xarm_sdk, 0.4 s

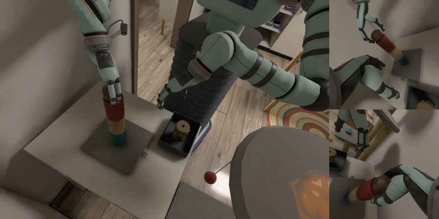R 572 -58 306, 2 -3 -100, 44 90 -2, 56, tips 12 5 104, 18 74 105, 4 74 105. L 448 67 272, 0 0 -100, -92 40 0, 72, tips 13 4 104, 18 -81 105, 3 -81 105. Base. Camera 766 217 672, -54 -28 -79, -62 77 15
right.set_servo_cartesian([571.7, -57.8, 306.4, -179.1, 1.8, 153.8])
right.set_gripper_position(593)
right.move_thumb(12.4, 4.8, 104.4)
right.move_index(17.5, 73.6, 105.2)
right.move_middle(3.5, 73.6, 105.2)
left.set_servo_cartesian([448.4, 67.3, 272.4, 180.0, 0.0, -113.8])
left.set_gripper_position(764)
left.move_thumb(12.7, 3.6, 104.5)
left.move_index(18.0, -81.5, 105.2)
left.move_middle(3.1, -81.4, 105.5)
base.move(0.0, 0.0, 0.0)

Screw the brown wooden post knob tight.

right.set_servo_cartesian([574.8, -56.2, 308.0, -179.8, 0.1, 192.1])
right.set_gripper_position(592)
right.move_thumb(12.3, 4.9, 104.4)
right.move_index(17.6, 73.6, 105.2)
right.move_middle(3.6, 73.7, 105.1)
left.set_servo_cartesian([448.7, 67.9, 272.2, 180.0, -0.1, -113.8])
left.set_gripper_position(765)
left.move_thumb(13.1, 3.6, 104.5)
left.move_index(18.0, -81.6, 105.2)
left.move_middle(3.1, -81.6, 105.5)
base.move(0.1, -0.1, 0.0)
